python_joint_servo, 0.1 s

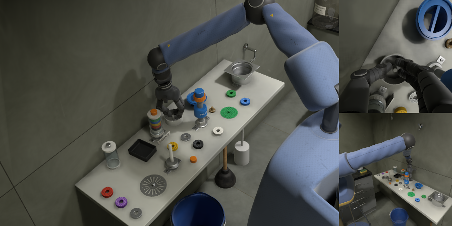R joints 108 7 -122 83 -70 18 -61, 846 9 36, 2 -13 -99, -72 -69 8, 9, tips 0 -20 177, 15 6 176, -15 16 178. Torso joints 623. Camera -413 713 1350, 65 -35 -67, -55 -83 -10
arm.servo_j([1.878, 0.128, -2.128, 1.445, -1.221, 0.307, -1.068])
arm.gripper.move(0.009)
arm.move_thumb(0.000, -0.020, 0.177)
arm.move_index(0.015, 0.006, 0.176)
arm.move_middle(-0.015, 0.016, 0.178)
torso.move(0.623)

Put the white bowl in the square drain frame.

arm.gripper.move(0.000)
arm.move_thumb(0.000, -0.014, 0.177)
arm.move_index(0.015, 0.007, 0.176)
arm.move_middle(-0.015, 0.009, 0.177)
